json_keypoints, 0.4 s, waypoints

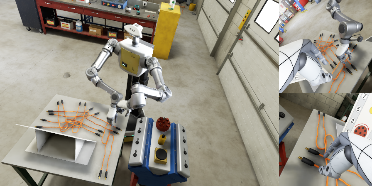R 607 231 59, -4 17 -98, 98 17 -1, 15, tips 15 29 134, 16 72 136, 7 47 81, -11 44 71. L 671 355 342, -3 3 -100, -2 100 3, 15, tips 15 -29 134, 17 -72 135, 7 -47 80, -11 -44 72. Base. Camera 1291 748 1200, -67 -33 -66, -55 83 14
{"right": {"points": [611.7, 210.8, 177.6, 589.7, 228.2, 59.7, 624.1, 234.3, 59.3], "thumb": [15.0, 28.6, 134.1], "index": [16.3, 72.4, 135.6], "middle": [6.8, 47.2, 80.8], "ring": [-10.8, 43.7, 71.2]}, "left": {"points": [675.1, 351.5, 462.1, 670.9, 372.5, 342.7, 671.5, 337.5, 341.7], "thumb": [14.9, -28.5, 134.2], "index": [16.5, -72.4, 135.3], "middle": [6.8, -47.1, 80.3], "ring": [-10.5, -43.6, 71.6]}, "base": [0.0, 0.0, 0.000]}

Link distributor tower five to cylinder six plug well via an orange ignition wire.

{"right": {"points": [604.2, 246.7, 147.6, 582.4, 264.3, 29.6, 617.2, 270.4, 29.4], "thumb": [15.0, 28.7, 134.5], "index": [16.0, 72.8, 135.6], "middle": [6.8, 47.1, 80.8], "ring": [-10.5, 43.6, 71.9]}, "left": {"points": [675.3, 351.2, 462.0, 670.4, 372.0, 342.6, 671.0, 337.0, 341.6], "thumb": [14.8, -28.4, 134.1], "index": [16.3, -72.9, 135.4], "middle": [6.8, -46.6, 80.7], "ring": [-10.5, -43.6, 71.7]}}
